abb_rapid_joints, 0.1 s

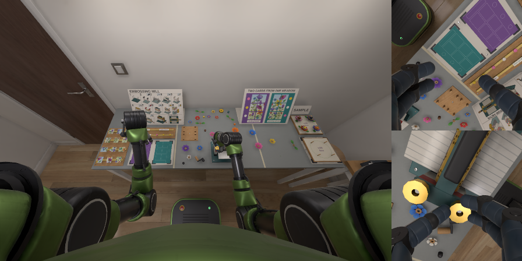R joints -6 -6 110 18 -68 151, 484 -147 137, 1 -1 -100, -83 -56 0, 15, tips 0 -16 144, 12 13 145, -12 19 146. L joints 2 4 132 -25 -102 -153, 463 279 313, 0 0 -100, 75 66 0, 53, tips 0 36 145, 12 -34 146, -12 -35 146. Torso joints 748. Base. Head 0 57. Camera 106 -2 940, 54 0 -84, 0 -100 0
T_ROB_R: MoveAbsJ [-6.3,-5.6,110.0,18.3,-68.3,150.8], vmax, fine, tool0;
T_ROB_R: g_MoveTo 14.7;
T_ROB_R: Set_thumb [0.0,-15.8,143.7];
T_ROB_R: Set_index [11.5,12.9,144.8];
T_ROB_R: Set_middle [-11.5,19.0,146.3];
T_ROB_L: MoveAbsJ [2.1,3.6,132.3,-24.6,-101.7,-153.4], vmax, fine, tool0;
T_ROB_L: g_MoveTo 53.5;
T_ROB_L: Set_thumb [0.0,36.0,145.4];
T_ROB_L: Set_index [11.5,-34.5,146.4];
T_ROB_L: Set_middle [-11.5,-34.8,146.4];
Set_torso [748.2];
Set_base [0.0,0.0,0.0];
Set_head [0.0,57.3];

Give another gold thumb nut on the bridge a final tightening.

T_ROB_R: MoveAbsJ [-9.2,-6.9,111.3,9.0,-64.8,166.2], vmax, fine, tool0;
T_ROB_R: g_MoveTo 0.4;
T_ROB_R: Set_thumb [0.0,11.2,129.4];
T_ROB_R: Set_index [11.5,-2.9,137.0];
T_ROB_R: Set_middle [-11.5,-6.1,135.3];
T_ROB_L: MoveAbsJ [2.3,3.4,132.5,-24.4,-101.7,-153.5], vmax, fine, tool0;
T_ROB_L: g_MoveTo 53.6;
T_ROB_L: Set_thumb [0.0,35.8,145.3];
T_ROB_L: Set_index [11.5,-34.0,145.9];
T_ROB_L: Set_middle [-11.5,-34.5,146.5];
Set_base [-0.1,0.1,0.0];
